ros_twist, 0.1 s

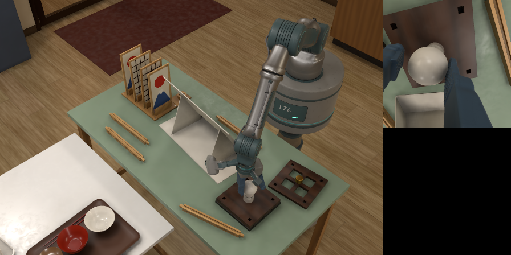R 644 -33 92, 0 0 -100, 64 -77 0, 66. Base. Camera 1639 244 1467, -63 -31 -71, -43 90 -1

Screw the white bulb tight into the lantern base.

twist: {linear: {x: 0.000, y: 0.000, z: 0.000}, angular: {x: 0.00, y: 0.00, z: 0.08}}
gripper: {position: 0.066}
cmd_vel: {linear: {x: 0.000, y: 0.000}, angular: {z: 0.00}}
